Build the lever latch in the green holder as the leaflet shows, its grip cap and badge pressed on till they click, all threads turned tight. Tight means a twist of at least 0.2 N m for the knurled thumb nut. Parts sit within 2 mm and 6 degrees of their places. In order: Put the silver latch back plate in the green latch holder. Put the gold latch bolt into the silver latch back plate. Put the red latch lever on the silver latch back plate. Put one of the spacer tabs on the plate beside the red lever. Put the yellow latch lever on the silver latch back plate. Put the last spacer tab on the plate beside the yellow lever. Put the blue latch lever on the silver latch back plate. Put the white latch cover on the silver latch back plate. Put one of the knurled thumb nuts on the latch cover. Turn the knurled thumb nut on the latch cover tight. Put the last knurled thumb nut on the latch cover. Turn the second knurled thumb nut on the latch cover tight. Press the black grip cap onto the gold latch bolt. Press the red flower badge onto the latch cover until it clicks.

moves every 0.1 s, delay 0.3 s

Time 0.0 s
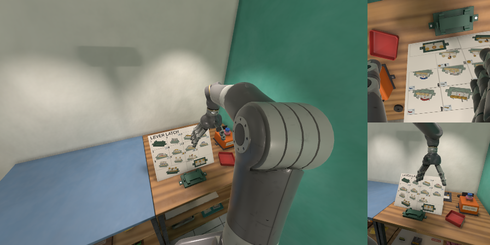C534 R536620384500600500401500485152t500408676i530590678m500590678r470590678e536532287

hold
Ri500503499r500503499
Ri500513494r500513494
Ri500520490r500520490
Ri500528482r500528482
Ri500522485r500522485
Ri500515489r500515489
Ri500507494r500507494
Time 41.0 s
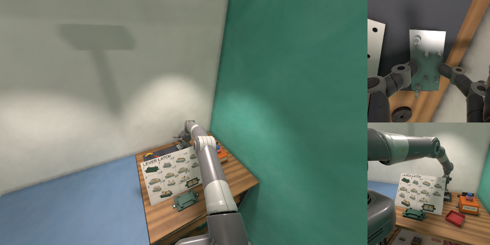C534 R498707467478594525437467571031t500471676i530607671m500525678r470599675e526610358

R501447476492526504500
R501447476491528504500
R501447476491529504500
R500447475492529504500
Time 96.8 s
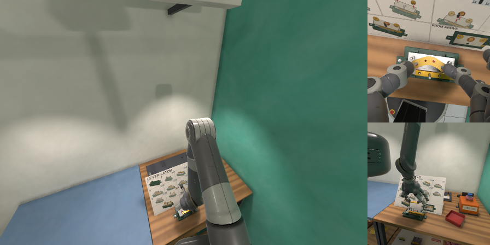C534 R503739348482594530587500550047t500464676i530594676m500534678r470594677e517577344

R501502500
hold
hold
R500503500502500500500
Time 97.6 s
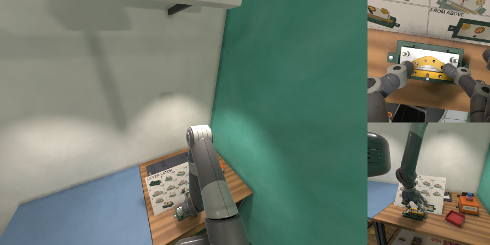C534 R505749347483593532587499550047t500464676i530594676m500534678r470594677e517589351

hold
R500500500
hold
Rt500510498i500501500r500501499
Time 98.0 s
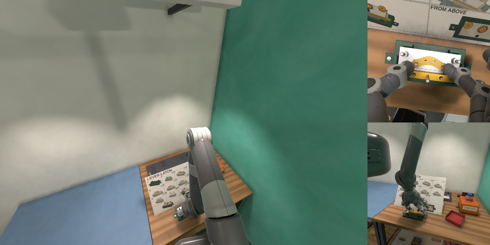C534 R505751347482593533587500550047t500464676i530594676m500534678r470594677e517592352

Rt500506498i500508496m500489497r500508496
Rt500500499i500520489m500498499r500519490
Rt500496500i500522487m500504500r500521488
Rt500495500i500521486m500505500r500516489
Ri500514490m500506500r500510492
Rm500503500r500510491
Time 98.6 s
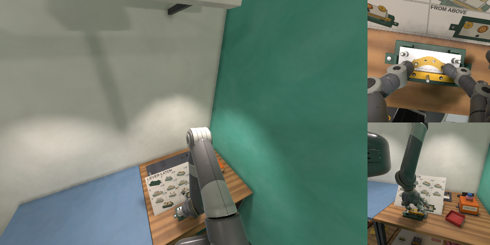C534 R505751347482593533587500550047t500463676i530602673m500534678r470602673e517592352

Rt500499500
R500499500r500505496
R500490500498500499500i500501499
R499479500496500498500
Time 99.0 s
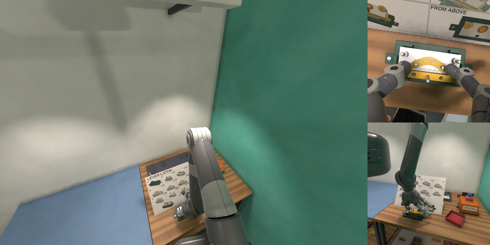C534 R505751347482593533587500550056t500459676i530624658m500539678r470620661e517592352

R498470502492500496500
R496465504488501494500i500502498
R489459510488505495500t500501500i500502498m500498500
R479453518491511498500t500504500i500500499m500493499r500498502
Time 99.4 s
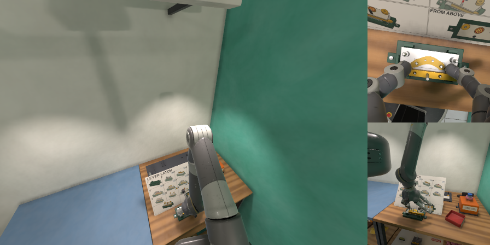C534 R505747346483594530587500549057t500459675i530623658m500539678r470625657e517586349

R473450524494515501500t500501500i500502498m500498500r500499500
R470450527495516502500t500505500i500501499m500493499r500498501
R469451527495516502500t500501500i500504496m500501500r500501499
R468451528496517502500t500503500i500503497m500496500r500503497e484477463
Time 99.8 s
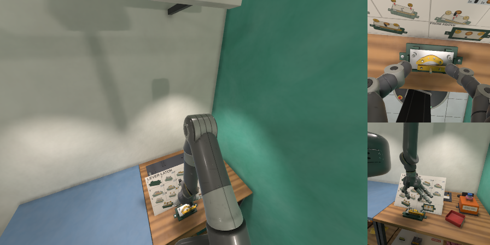C534 R500729351491598517591502541054t500460676i530622659m500537678r470625657e514563333

R466452529496517501500t500500501i500505496m500502500e484484469
R465455531496517501500i500503497r500505496e483491476
R463461533496518501500t500499500i500505496r500503497
R459467536496519501500i500502498m500502501r500505496
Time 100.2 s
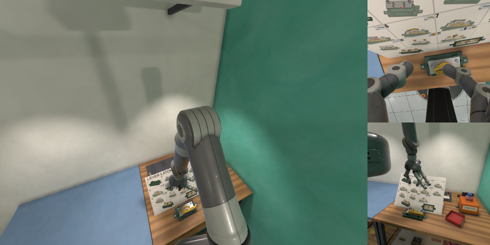C534 R487707362491599512598507516048t500463676i530620661m500534678r470621661e509549316

R456473539496518501500r500502498
R455480540496518501500
R454488541496518501500
R452494541497517501500
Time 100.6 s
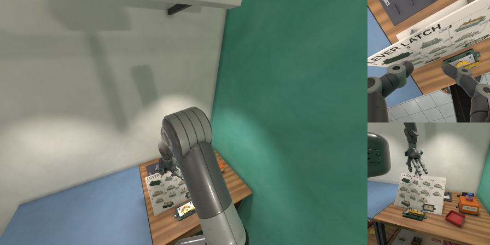C534 R470689377492599508599509488049t500462676i530624657m500535678r470623658e500547309

R454501540497517501500
R458507537497516501500
R462512534498516501500e481546526
R468520530498516501500e487547526
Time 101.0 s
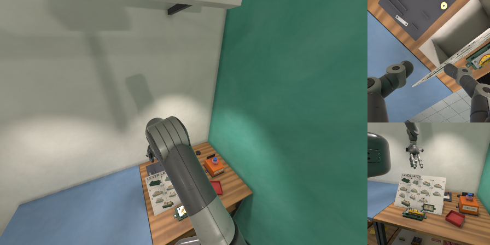C534 R449682394493600504591507460051t500462676i530624657m500536678r470625657e487560316

R472527526498516501500e488552525
R476534523498516501500
R481541518498515501500
R486544514499514500500
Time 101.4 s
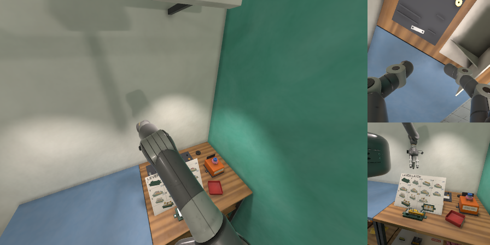C534 R432688409494600500578504438051t500462676i530624657m500536678r470625657e478581328

R492538510499512500500
R496529507499508501500
R499515504500504501500
R500505502501501501500
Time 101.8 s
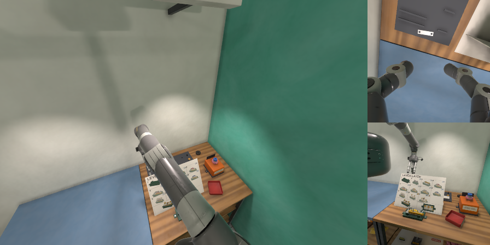C534 R423704417495600497561500421051t500462676i530624657m500536678r470625657e474609336

hold
R501500500
hold
hold
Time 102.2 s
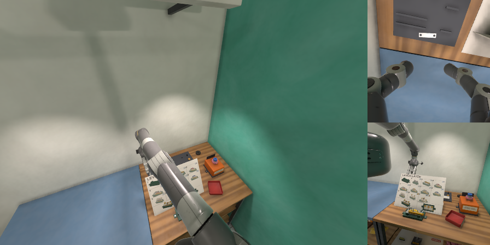C534 R421712418495600496555500416051t500462676i530624657m500536678r470625657e475619339

hold
R500503500e500503500
R500509500e500509500
R500516500e501516501
R500521500e500520500
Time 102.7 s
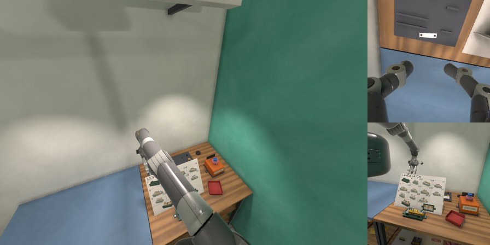C534 R422712418494600497555500417051t500462676i530624657m500536678r470625657e475618339

R501522500e500520500
R500521500e501520500
R500521500e500521500
R500520500e500520500
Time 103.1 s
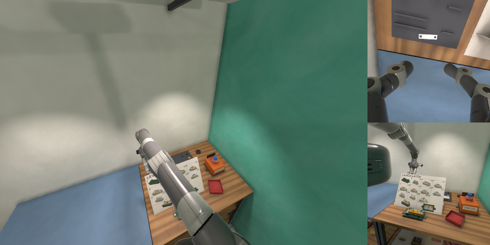C534 R422714418494600497555500417051t500462676i530624657m500536678r470625657e475619339

R500518500e500519500
R500518500e500519500
R500519500e500520500
R501520500e500520500
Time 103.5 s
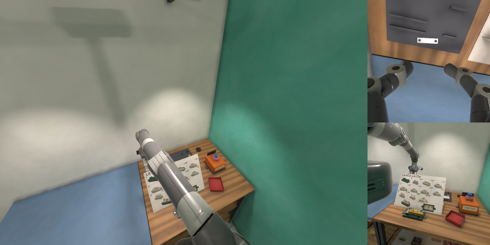C534 R422715418494600497555500417051t500462676i530624657m500536678r470625657e475619339

R501521500e500521500
R500521500e500522500
R500521500e500522500
R500522500e500522500
